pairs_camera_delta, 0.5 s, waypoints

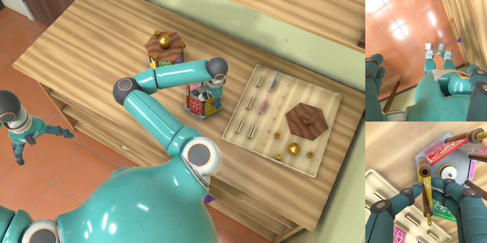R 110 -84 1323, -1 38 92, -48 -81 33, 13, tips 0 -15 146, 12 15 147, -12 14 147. L -392 71 965, 3 45 89, 88 -43 19, 126, tips 0 75 145, 12 -74 147, -12 -74 147. Base. Camera 1257, -3 -45 -89

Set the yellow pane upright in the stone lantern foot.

R: position x=+0 y=+0 z=+0 grip=-13 thumb thumb_x=+0 thumb_y=+10 thumb_z=+0 index index_x=+0 index_y=-9 index_z=+0 middle middle_x=+0 middle_y=-10 middle_z=+0 | L: position x=+0 y=+0 z=+0 | base forward=+0 left=+0 turn_left=+0.0
